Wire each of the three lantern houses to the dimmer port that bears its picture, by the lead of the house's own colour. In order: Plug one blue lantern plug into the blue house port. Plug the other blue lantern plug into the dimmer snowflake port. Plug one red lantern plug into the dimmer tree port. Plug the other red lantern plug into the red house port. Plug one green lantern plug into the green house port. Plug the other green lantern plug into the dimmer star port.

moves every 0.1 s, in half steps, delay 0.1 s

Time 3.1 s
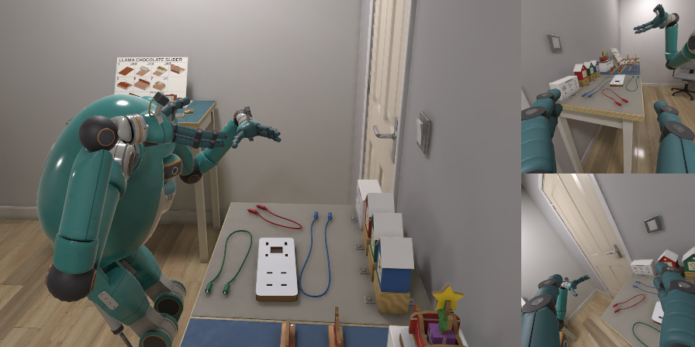C521 R465565506576507564557541429126t500425646i512574647m488574647e400631455 L495617630521507402403512480126t500575645i512426647m488426647e429665685

hold
B502503500
B506510500
B512518500
B517524500
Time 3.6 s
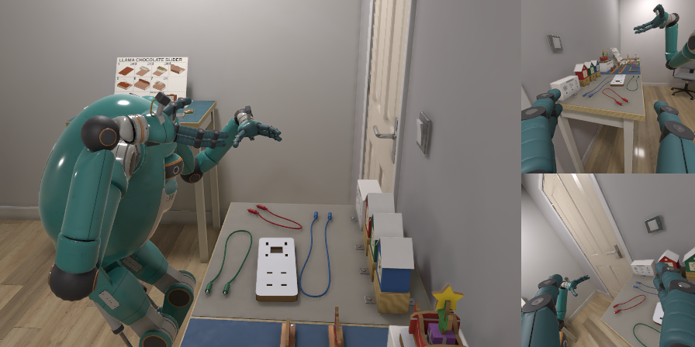C521 R467565509576506564557541429126t500425646i512574647m488574647e403632458 L497617634521507403403513480126t500575645i512426647m488426647e432665689

B519527500
B517526500
B513520499
B507510499
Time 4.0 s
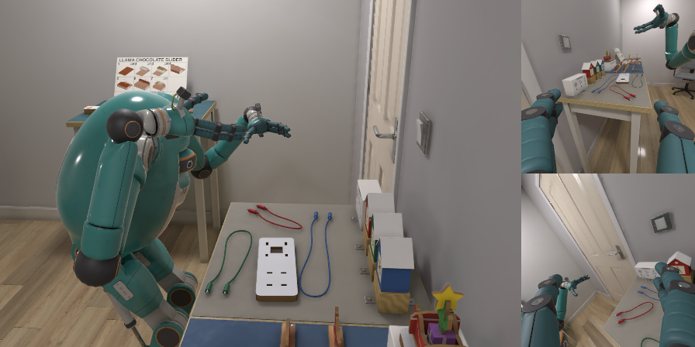C521 R475565520576507564557541429126t500425646i512574647m488574647e411632469 L505617645521507402403512480126t500575645i512426647m488426647e439665699

hold
hold
hold
hold
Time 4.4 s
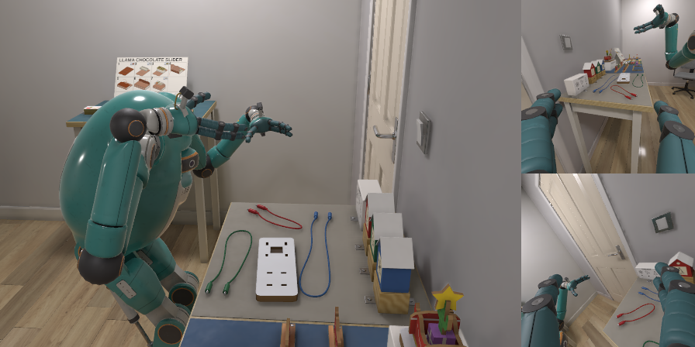C521 R475565520576507564557541429126t500425646i512574647m488574647e411631469 L505617644521507402403513480126t500575645i512426647m488426647e440665699

hold
hold
hold
hold
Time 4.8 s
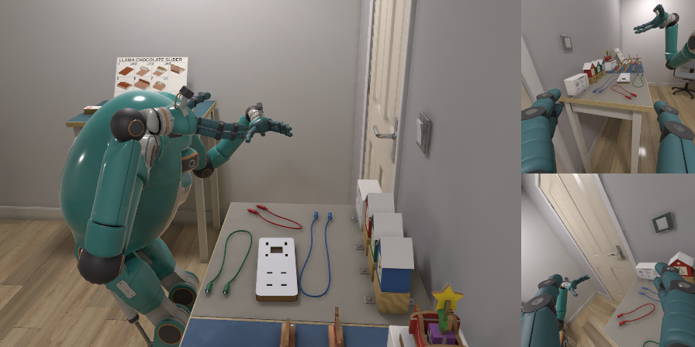C521 R475565520576507564556541429126t500425646i512574647m488574647e411631469 L505617645521507402403512480126t500575645i512426647m488426647e440665699

hold
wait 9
Re516504502
Re540510504
Re556512507
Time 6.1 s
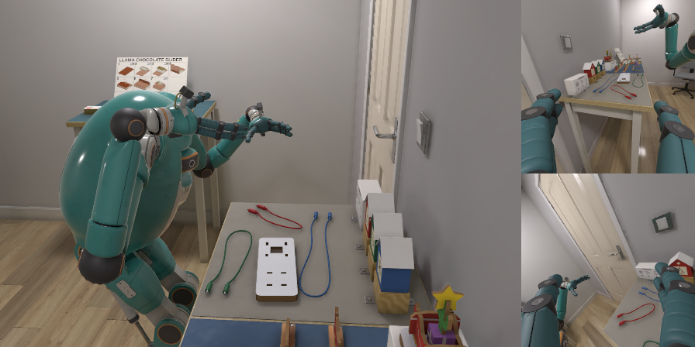C521 R475565520576507564557541429126t500425646i512574647m488574647e415633470 L505617645521507402403512480126t500575645i512426647m488426647e440665699

Re559512510
Re561508510
Re563506510
R498500500e561502512
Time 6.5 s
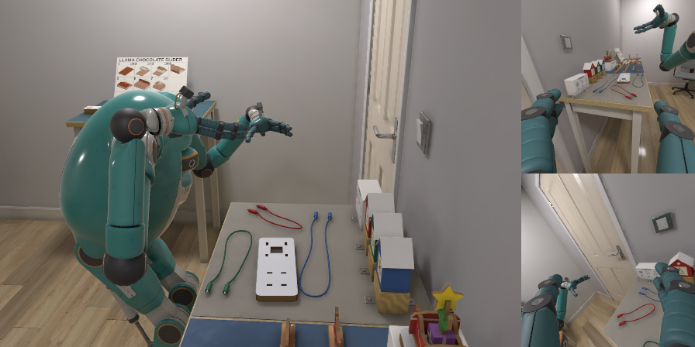C521 R475565520576507564557541429126t500425646i512574647m488574647e428635472 L505617645521507402403512480126t500575645i512426647m488426647e440665699

R506500501t500506500i500494500m500494500e555500513
R525504510498500504500t500512500i500488500m500488500e535496507
R550510521495500508500e518490500
R575516533494500516500t500510499i500490499m500490499e511480491
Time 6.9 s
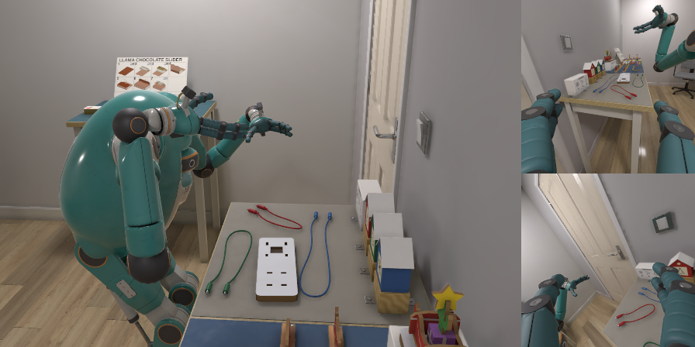C521 R479566522576509565556542429115t500433646i512565647m488565647e436634473 L505617645521507402403513480126t500575645i512426647m488426647e440664699

R592526541496500524500t500507500i500489500m500489500e514468485
R602534544495502530500t500506500i500489500m500489500
R606542545496504536500t500505500i500488500m500488500
R606548547498508542500t500506500i500489499m500489499
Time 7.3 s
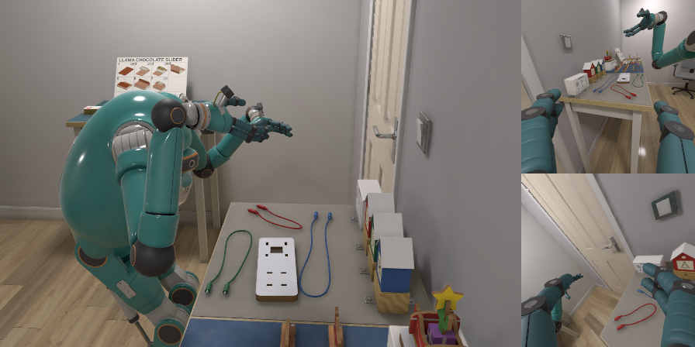C521 R499572531573525564548549427094t500442646i512553647m488553647e440624470 L505617645521507402403512480126t500575645i512426647m488426647e440665699

R602556546499510546500t500507500i500489494m500489494e532422485
R596562544503514551500t500508500i500488489m500488489e543420494
R593568537505520553500t500509499i500487485m500487485e554428505
R585576534504526557500t500509496i500489489m500489489e568446519
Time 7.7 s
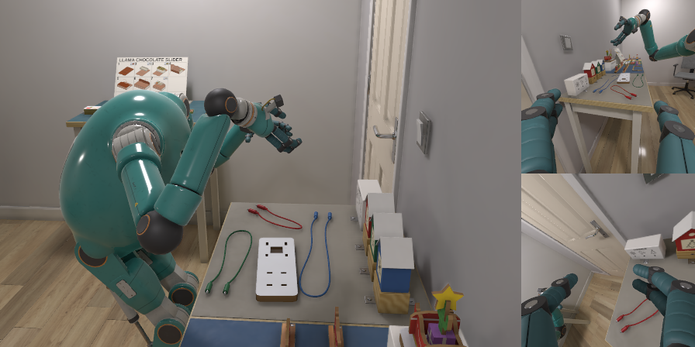C521 R520585541564550559522562424071t500450646i512538639m488538639e449608468 L505617645521507402403512480126t500575645i512426647m488426647e440665699

R581580534504530561500t500509493i500489494m500489494e587462537
R575590533504538567500t500509489i500490498m500490498e594478549
R569596533503548571500t500512487i500487499m500487499e596492562
R555600530499556570500t500511490i500492499m500492499
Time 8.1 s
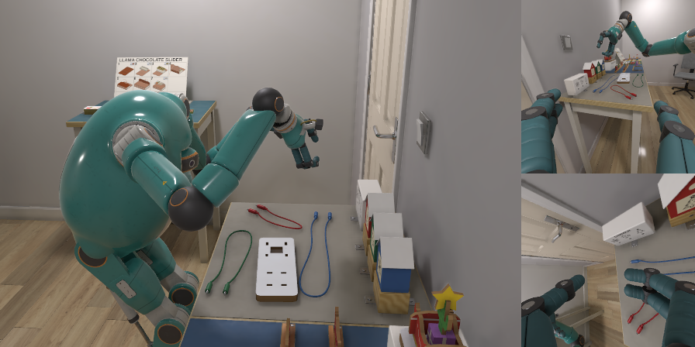C521 R536604548547575547474563427046t500462637i512525631m488525631e468603478 L505617645521507402403512480126t500575645i512426647m488426647e440665699

R544598526497562568500t500509495i500495500m500495500
R530592519494568564500t500506498i500496500m500496500
R521588516488570559500t500505500i500497500m500497500
R515582514485574553500t500509500e550494563
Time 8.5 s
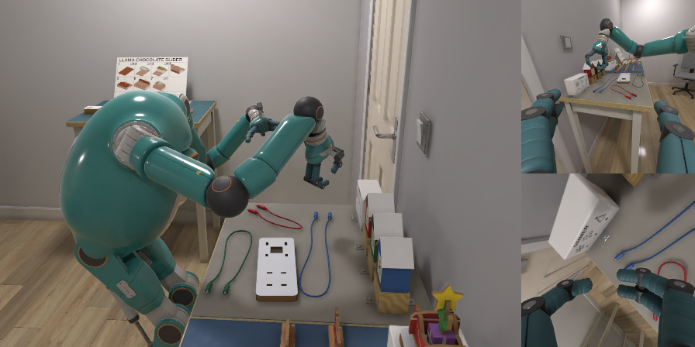C521 R544626553521594528419533452027t500473629i512517631m488517631e483603493 L505617645521507402403512480126t500575645i512426647m488426647e440665699

R511574509481574548500t500507500e543478556
R508560505478572542500t500506500e537470552
R508548501477564534500t500502500e533470549
R506534501484544521500t500502498i500497499m500497499e523482536
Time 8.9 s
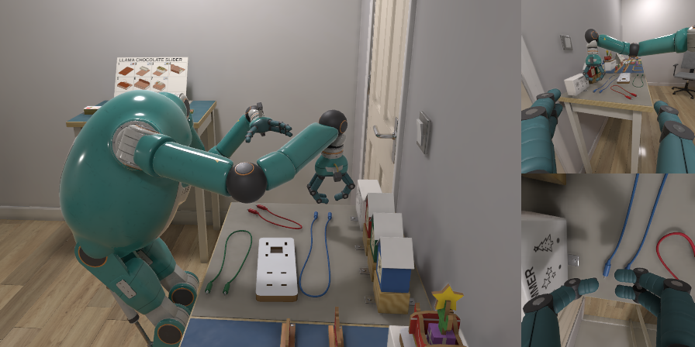C521 R546641554497600508400497499018t500481630i512516630m488516630e492598505 L505617645521507402403512480126t500575645i512426647m488426647e440665699

R504524500489526511500t500502500i500500501m500500501
R502514500495512506500t500503498i500498499m500498499
Rt500501501i500501501m500501501
Ri500501500m500501500
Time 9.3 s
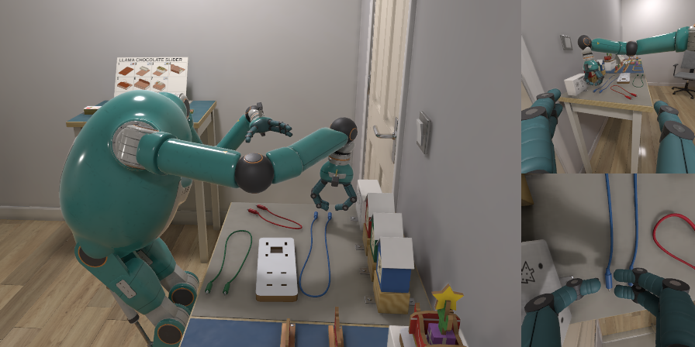C521 R547645554489599502402489517015t500483629i512515630m488515630e493598508 L505617645521507402403512480126t500575645i512426647m488426647e440665699

hold
R498502500
R494508501
R492518501500498498500
R496528502500496498500
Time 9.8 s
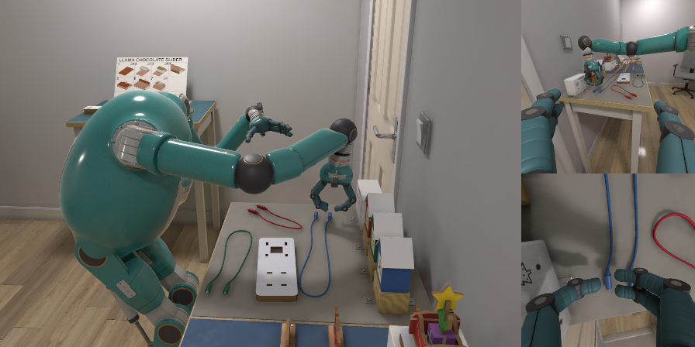C521 R546646554490599502402489517016t500483630i512516631m488516631e493599507 L505617645521507402403512480126t500575645i512426647m488426647e440665699

R500534502500496500500
R502530502
R502522500
hold
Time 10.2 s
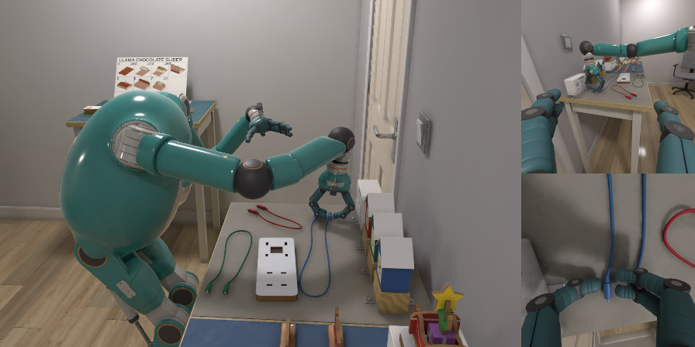C521 R546652555490599502402490515016t500483630i512516631m488516631e492602507 L506617645521507402403512480126t500575645i512426647m488426647e440665699

R500504500
hold
Rt500505500i500495500m500495500
hold
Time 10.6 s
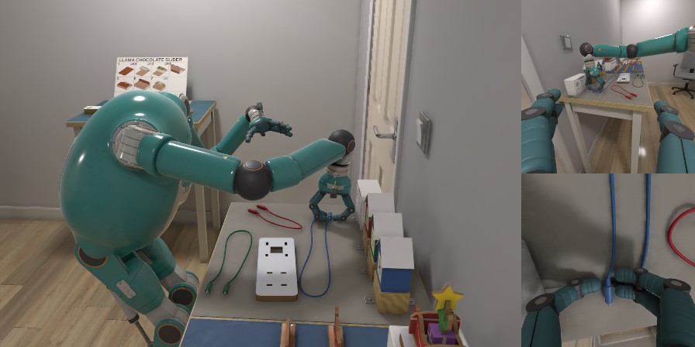C521 R546653554490599502402490515016t500483630i512516631m488516630e492602507 L505617645521507402403512480126t500575645i512426647m488426647e440665699

Rt500505500i500495500
Rt500504500i500495500m500496500
Rt500499500i500495500m500501501
Ri500495500
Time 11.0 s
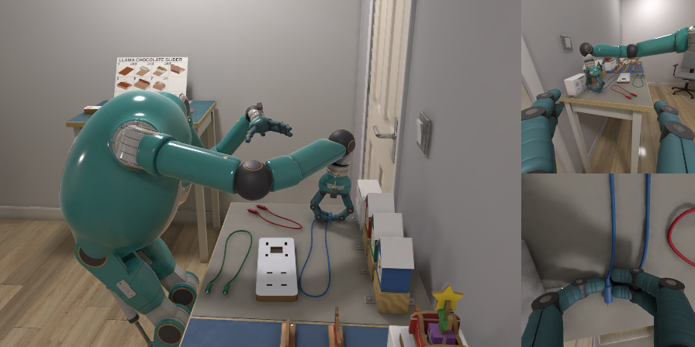C521 R546653555490599502402490515006t500488630i512510631m488511630e492602507 L505617645521507402403512480126t500575645i512426647m488426647e440665699

Ri500494499m500501500
Ri500494500
Ri500494500
Ri500494500
